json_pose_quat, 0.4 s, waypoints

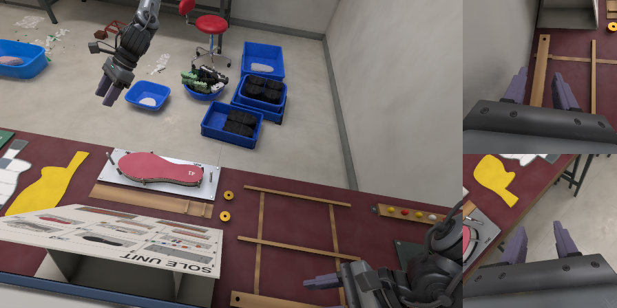R 483 -219 112, 70 0 -72, 0 -100 0, 47. L 393 581 121, 57 -39 -72, -73 -64 -23, 43. Base. Camera 580 458 646, -44 -39 -81, -76 64 10
{"right": {"position": [0.483, -0.219, 0.112], "rotation": [0.002, -0.927, 0.000, -0.376], "gripper": 0.047}, "left": {"position": [0.393, 0.581, 0.121], "rotation": [0.047, 0.827, -0.420, 0.370], "gripper": 0.043}, "base": [0.000, 0.000, 0.000]}

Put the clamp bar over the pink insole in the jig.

{"right": {"position": [0.483, -0.220, 0.112], "rotation": [0.004, -0.927, -0.004, -0.374], "gripper": 0.046}, "left": {"position": [0.392, 0.595, 0.112], "rotation": [0.046, 0.828, -0.419, 0.371]}}
